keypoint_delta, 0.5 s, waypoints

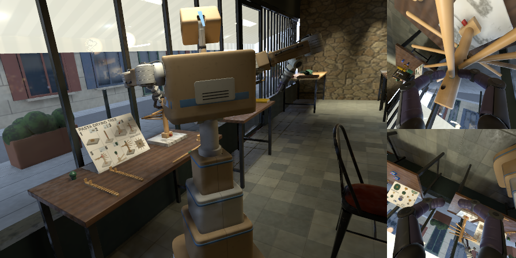R 541 245 1556, -30 84 46, -36 34 -87, 23, tips 0 -20 130, 0 19 130. L -247 303 1712, 20 81 56, -92 35 -16, 21, tips 0 19 130, 0 -18 130. Base. Camera 582, -2 28 96, 100 8 0

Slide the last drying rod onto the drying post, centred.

R500500500498502497502499504t500499500i500500500 L500485482496502500505498501t500501500i500499500 B500500500
